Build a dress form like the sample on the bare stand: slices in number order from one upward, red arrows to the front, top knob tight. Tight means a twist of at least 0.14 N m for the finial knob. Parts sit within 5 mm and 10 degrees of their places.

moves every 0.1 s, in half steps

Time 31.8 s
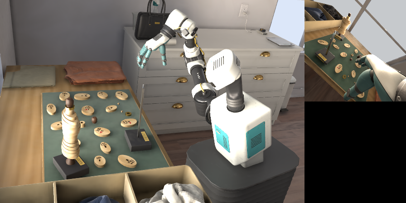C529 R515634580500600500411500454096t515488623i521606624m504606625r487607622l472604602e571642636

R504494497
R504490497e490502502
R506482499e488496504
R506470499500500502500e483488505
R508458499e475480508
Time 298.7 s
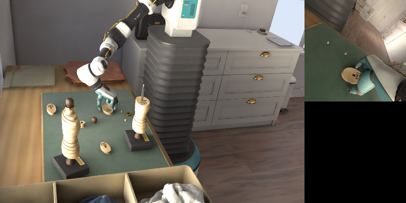C529 R466701590500600500598500519039t514509625i514582626m506545564r490543557l478541551e467632654

R506480481500528500500t501493500i501509500m500500506r500497504l500499503
R506478481503546501500i500501500m500500506r500497504l501499506
R505484488503558501500i500497500r500499504
R505488491502566499500m500499503r500501504
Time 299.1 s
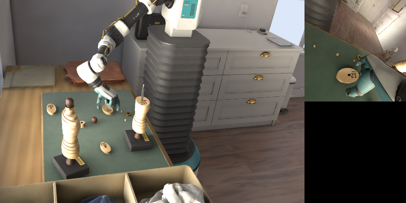C529 R466699586500600502600501492055t515499624i515595625m506544573r490540563l479539558e462631658

R503488492502566499500r500500502
R503488492504566498500r500500502
R504488494504566498500
R505488491504566498500
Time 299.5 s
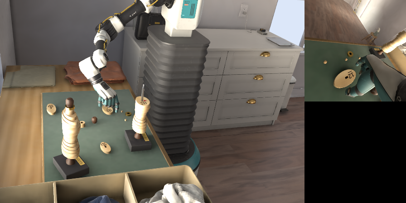C529 R467697584502600504587501450054t515499624i515594625m506543574r490540566l479539559e453626668

R505488491503564496500
R503488492505560496500
R503488496505556496500
R500488500505550496500
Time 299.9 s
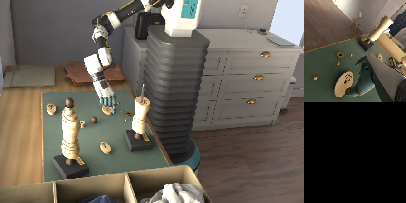C529 R467695583505600505563500422054t515499624i515594625m506543574r490540566l479539559e448622675

R503490505502548495500
R502492508502544495500
R501494511502542495500
R498496510502540495500
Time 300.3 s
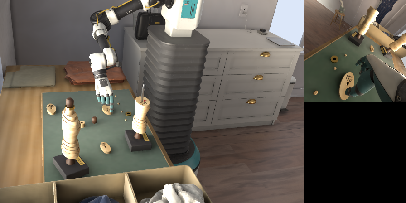C529 R467694584511599504533500406054t515499624i515594625m506543574r490540566l479539559e445618680

R499498512502540495500
R501500511501540493500
R502500513501542493500
R503500510500544491500
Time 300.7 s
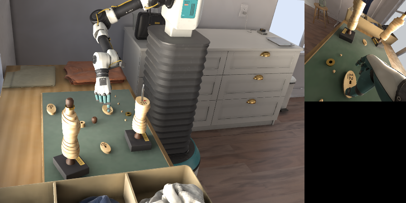C529 R467694586515599501510500401054t515499624i515594625m506543574r490540566l479539559e444618684

R504502509500546491500
R504504509499548489500
R503504510499550489500
R498498510497550488500
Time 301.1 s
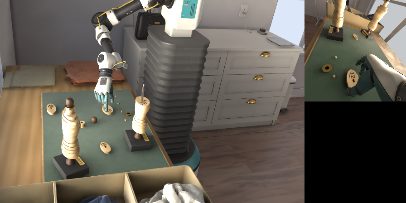C529 R468695587522597494475500403054t515499624i515594625m506543574r490540566l479539559e446623689

R495494512497550488500
R494490514494552487500
R494490514493554486500
R494488516490556485500
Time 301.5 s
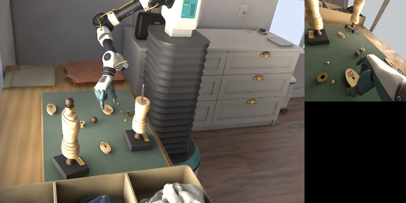C529 R467694590526595482443500418054t515499624i515594625m506543574r490540566l479539559e447625694

R494486516486558485500
R494488519483560484500
R494490519481558485500
R492496520486542489500
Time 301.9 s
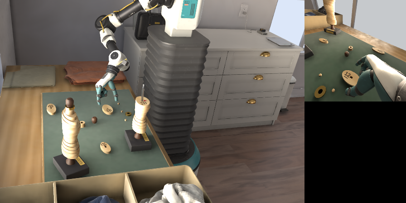C529 R465692592525589462416500446054t515499624i515594625m506543574r490540566l479539559e451629699

R491500518491524495500
R495502512496510497500
hold
hold
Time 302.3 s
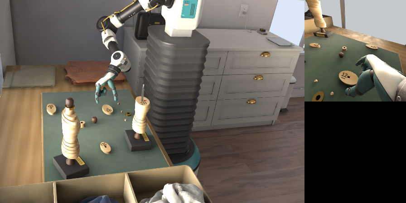C529 R464692595522586455410500456054t515499624i515594625m506543574r490540566l479539559e452631702

hold
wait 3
R503498496
R502500495
hold
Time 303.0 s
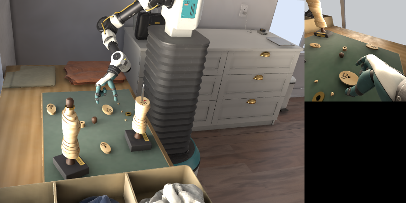C529 R464692594523587455410500456054t515499624i515594625m506543574r490540566l479539559e452631701

R502498499
hold
hold
R506508490t500505500i500495500
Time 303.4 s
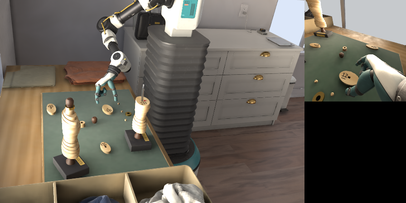C529 R464692594523587455410500456054t515499624i515594625m506543574r490540566l479539559e452631701

R512520483500502500500
R513528480i500495500
R512530483t500504500i500495500
R508528489t500504500i500495500
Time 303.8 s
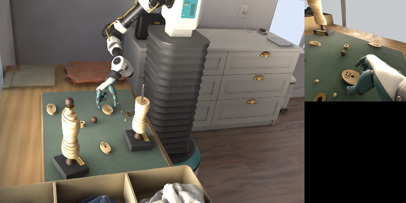C529 R465698591522586455410501457045t515505624i515587625m506543574r490540566l479539559e460640701

R506522495t500504500i500495500
R502512499t500504500i500495500
R502506499t500504500i500495500
Rt500504500i500495500
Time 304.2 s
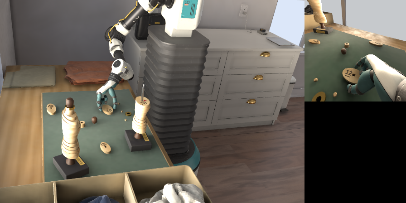C529 R465701590522586455410500457038t515509624i515581625m506543574r490540566l479539559e464643701

Rt500504500i500495500
Rt500504500i500495500
Rt500504500i500495500
Rt500504500i500495500
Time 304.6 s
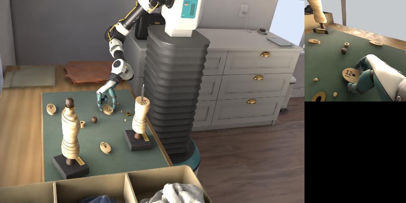C529 R466701590522586455410500457031t515514624i515576625m506543574r490540566l479539559e464643701

Rt500504500i500495500
Rt500499500i500499500
Rt501509499i501491498m500500499r500500499
Rt501519497i502481496m500500497r500500497l500500498
Rt502527494i503475493
Rm500500497r500500497l501500497
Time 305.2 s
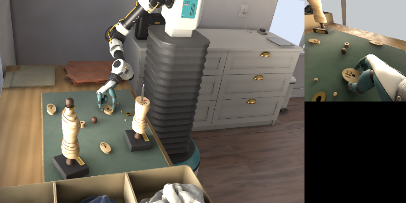C529 R466701590522586455410501457027t515516624i516573625m507543571r490540564l479539558e464643701

Rt502528494i503475493m500500497r500500497l501501497
Rm500500497r500500497
Rm500500497r500500497l500500498
Rm500500497r500500497l500500498
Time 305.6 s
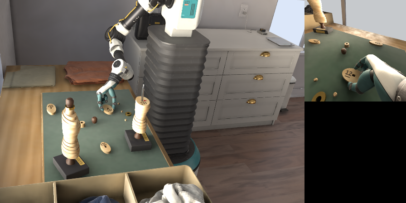C529 R466701590522586455410501457027t515516624i516573625m507543567r490540560l479539555e464643701

hold
Rm500500497r500501497l500501498
R502488499
R503472496501502502500
R508448489m500501498r499501499l500501499
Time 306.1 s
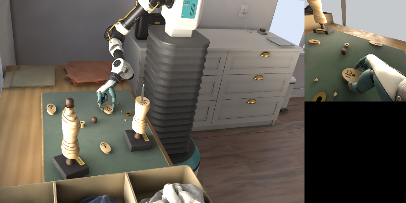C529 R466699590522587455410500457027t515516624i516573625m507543564r490541557l479540552e463642701

R516424479500504500500
R529406464500504500500
R543400446500506500500m500501500r500501499l500501499
R553400434500506500500
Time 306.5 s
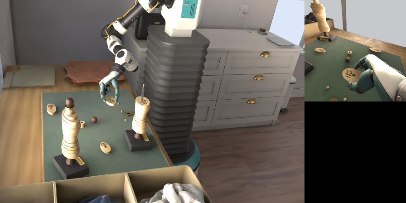C529 R470683584520587454409500460027t515516624i516573625m507544563r490542556l478541551e460640694

R558402427500506500500
R558402427500506500500
R556404428
R556404428500506500500
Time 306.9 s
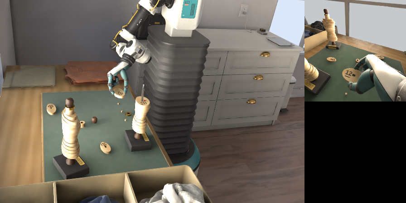C529 R479667571519586454407501463028t515516624i516573625m507545563r490542556l478542551e476649675

R554406429501506502500
R556402428500506500500
R557402430500506500500
R557404430498506501500
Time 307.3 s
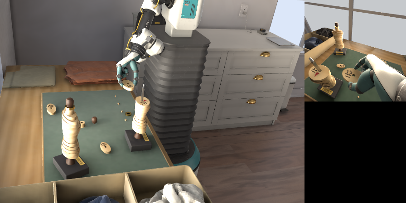C529 R490647555517587453406501467028t515517624i516573625m507545563r490542556l478542551e497649653

R554406433498506501500
R547418441
R538434455
R524458473500502500500
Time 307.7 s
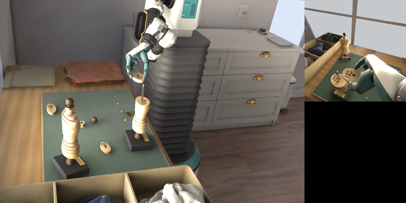C529 R498632543515587453405500470028t515517624i516573625m507545563r490542556l478542551e513639637

R513478489
hold
R501496502498500501500
hold
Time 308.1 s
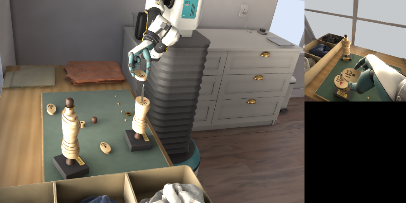C529 R500629540515587453404500470028t515517624i516573625m507545563r490542556l478542551e515637634

hold
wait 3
R501496506
R499496507
hold
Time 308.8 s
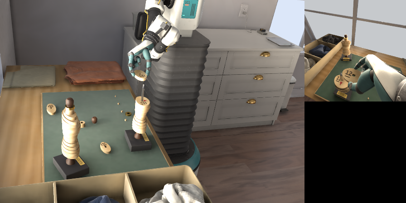C529 R500629541515587452404500470028t515517624i516573625m507545563r490542556l478542551e515637635

Rt503527493r500501500
hold
hold
hold
